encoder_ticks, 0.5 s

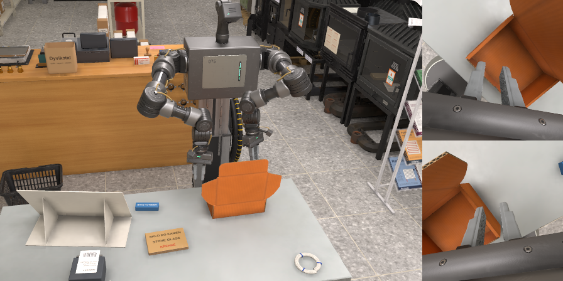R joints 86 21 -113 113 -72 -26 22, 477 -174 1012, 24 -5 -97, -35 -94 -3, 23. L joints 98 2 -121 123 -71 -20 68, 417 100 1052, 25 9 -96, 62 -78 8, 24. Torso joints 929. Base. Camera 2012 -449 2162, -84 18 -52, 18 98 4
3032,2291,761,3333,1229,1752,2293,23,3160,2074,667,3449,1239,1821,2822,24,929,0,0,2048

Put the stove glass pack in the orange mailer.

3074,2340,775,3187,1245,1985,2460,5,3246,2020,815,3396,1268,2102,3450,6,929,0,0,2048
